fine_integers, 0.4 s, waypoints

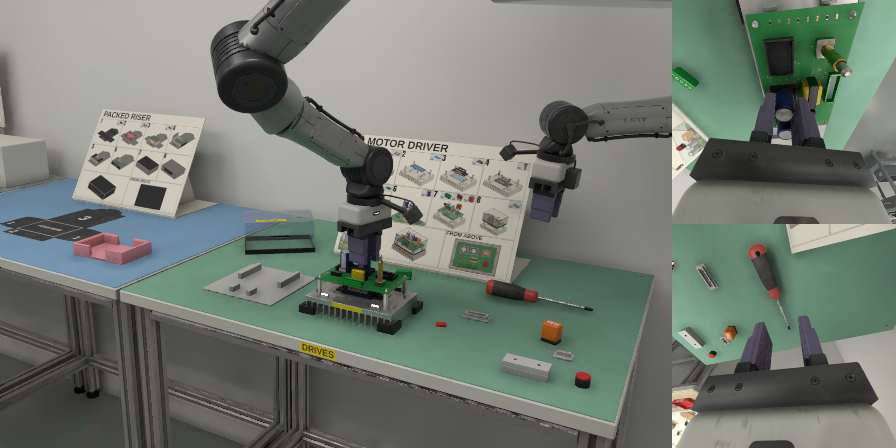R 293 -148 1028, 7 6 -100, 57 -82 0, 35. L 370 193 952, 0 0 -100, -42 91 0, 23. Base. Camera -701 651 1349, 90 -34 -28, -35 -94 1
29255,-14836,102848,-29671,-9222,-1375,3537,37049,19279,95234,6730,-30654,-28,2297,0,0,0

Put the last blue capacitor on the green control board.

29256,-14819,102825,-29666,-9221,-1346,3537,37050,19280,95332,6726,-30657,-31,3797,-7,-4,2
